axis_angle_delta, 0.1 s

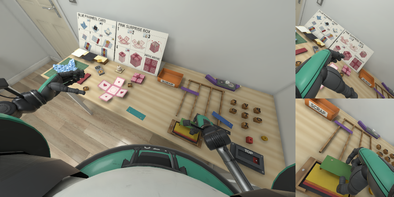R 299 -210 54, 6 12 -99, 93 -36 1, 24, tips 17 20 107, 17 73 108, 6 44 64, -10 43 57, -22 42 52. L 349 321 285, 43 -84 -34, -90 -44 -4, 96, tips 15 12 123, 21 -106 124, 4 -106 125, -13 -107 122, -28 -104 102. Base. Camera 80 8 618, 55 7 -84, 12 -99 0

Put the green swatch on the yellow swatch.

right position: -2.2 -1.0 0.0; rotation: -0.02 0.88 0.47 0.7; gripper: 0.9; thumb: 0.0 0.7 -0.2; index: 0.1 -0.6 -0.2; middle: 0.0 0.0 -0.1; ring: 0.0 0.0 -0.1; little: 0.0 0.0 0.0
left position: 0.0 0.0 0.0
base: 0.0 0.0 0.0
